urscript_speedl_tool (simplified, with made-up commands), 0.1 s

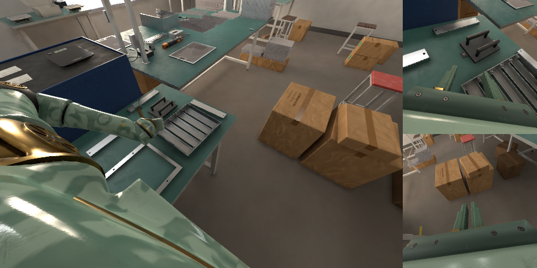R 530 345 96, 57 58 58, 72 0 -70, 9. L -225 501 465, -15 61 78, 98 0 19, 56. Base. Head 35 52. Camera 574, 0 79 62, 100 0 0

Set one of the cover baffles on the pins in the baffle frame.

right: speedl(in_tool([0.000, 0.000, 0.000, 0.00, 0.00, 0.00]), a=5)
right: rq_move(233)
left: speedl(in_tool([-0.017, -0.185, -0.020, -0.58, -0.02, 0.40]), a=5)
left: rq_move(124)
set_base([0.000, 0.000, 0.00])
set_head([0.00, 0.00])
